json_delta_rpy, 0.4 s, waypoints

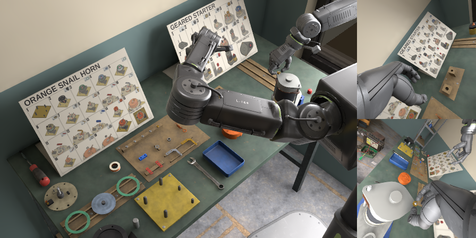R 441 -51 182, 0 -4 -100, 14 99 -4, 10, tips 15 24 90, 15 55 92, 5 37 61, -8 33 54, -18 32 48. L 532 239 272, 0 0 -100, -97 26 0, 37, tips 13 -14 105, 20 -64 105, 6 -64 106, -8 -34 55, -18 -32 50. Base. Camera -352 811 1164, 59 -32 -74, -49 -87 -1

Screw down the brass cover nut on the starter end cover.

{"right": {"position": {"x": -2.4, "y": 1.4, "z": 1.7}, "rotation": {"roll": 1.7, "pitch": 0.7, "yaw": 39.7}, "grip": 0.07, "thumb": {"thumb_x": 0.0, "thumb_y": 4.3, "thumb_z": -1.1}, "index": {"index_x": -0.1, "index_y": -4.4, "index_z": -1.1}, "middle": {"middle_x": 0.0, "middle_y": 0.1, "middle_z": 0.1}, "ring": {"ring_x": -0.1, "ring_y": 1.1, "ring_z": 0.5}, "little": {"little_x": 0.0, "little_y": 1.1, "little_z": 1.8}}, "left": {"position": {"x": 0.3, "y": -0.7, "z": 0.0}, "rotation": {"roll": 0.1, "pitch": 0.1, "yaw": 0.0}, "thumb": {"thumb_x": 0.7, "thumb_y": -0.1, "thumb_z": 0.0}, "index": {"index_x": 0.0, "index_y": 0.1, "index_z": 0.0}, "middle": {"middle_x": 0.0, "middle_y": -0.1, "middle_z": 0.0}, "ring": {"ring_x": 0.0, "ring_y": -0.1, "ring_z": -0.5}, "little": {"little_x": 0.4, "little_y": -0.1, "little_z": -0.6}}, "base": {"forward": -0.1, "left": -0.1, "turn_left": 0.0}}
